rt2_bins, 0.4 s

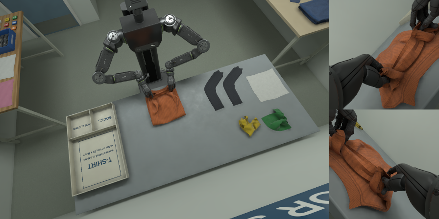R 427 -90 38, 33 9 -94, 91 23 34, 0, tips 19 57 95, 16 67 105, 5 27 98, -11 48 102, -23 50 91. L 428 88 39, 33 -8 -94, -91 23 -34, 2, tips 12 -31 104, 18 -46 107, 4 -46 107, -11 -39 103, -24 -40 92. Base. Camera 1029 -72 1187, -35 5 -93, 30 95 -7

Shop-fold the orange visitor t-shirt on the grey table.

0 127 128 128 128 128 128 255 128 127 129 128 128 128 128 129 129 128 128 128 128 128 128 126 128 128 128 128 128 255 128 129 129 128 128 128 128 128 128 128 128 128 128 128 128 128 128 128
